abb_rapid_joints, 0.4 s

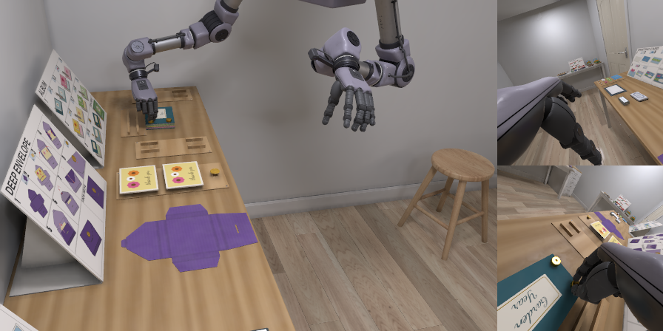R joints 10 28 73 66 -85 -92, 415 -385 46, 1 1 -100, 16 99 1, 5, tips 15 37 124, 21 57 125, 5 55 124, -11 40 66, -27 38 60. L joints -27 6 138 -43 -74 78, 329 401 300, 45 18 -87, -30 -89 -34, 96, tips 15 12 123, 26 -105 124, 5 -106 125, -16 -106 122, -40 -102 103. Torso joints 683. Base. Camera 1123 1031 752, -55 -66 -50, -78 63 3
T_ROB_R: MoveAbsJ [9.7,28.5,73.2,65.7,-84.7,-92.2], vmax, fine, tool0;
T_ROB_R: g_MoveTo 4.5;
T_ROB_R: Set_thumb [15.3,36.7,124.2];
T_ROB_R: Set_index [21.3,57.2,125.3];
T_ROB_R: Set_middle [5.0,55.2,123.7];
T_ROB_R: Set_ring [-11.3,40.2,65.9];
T_ROB_R: Set_little [-27.1,37.8,59.7];
T_ROB_L: MoveAbsJ [-27.1,5.9,137.6,-43.0,-73.6,78.0], vmax, fine, tool0;
T_ROB_L: g_MoveTo 96.0;
T_ROB_L: Set_thumb [15.0,12.0,123.1];
T_ROB_L: Set_index [25.9,-105.4,124.4];
T_ROB_L: Set_middle [5.0,-106.2,125.3];
T_ROB_L: Set_ring [-16.1,-106.4,121.7];
T_ROB_L: Set_little [-39.7,-102.0,103.2];
Set_torso [683.3];
Set_base [0.0,0.0,0.0];

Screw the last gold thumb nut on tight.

T_ROB_R: MoveAbsJ [-9.7,26.9,93.6,45.9,-49.4,-32.1], vmax, fine, tool0;
T_ROB_R: g_MoveTo 5.6;
T_ROB_R: Set_thumb [15.3,36.9,124.2];
T_ROB_R: Set_index [21.4,56.7,125.2];
T_ROB_R: Set_middle [5.0,58.4,127.7];
T_ROB_R: Set_ring [-11.6,40.0,65.3];
T_ROB_L: MoveAbsJ [-27.1,5.9,137.7,-43.2,-73.7,77.9], vmax, fine, tool0;
Set_base [0.1,0.0,0.0];
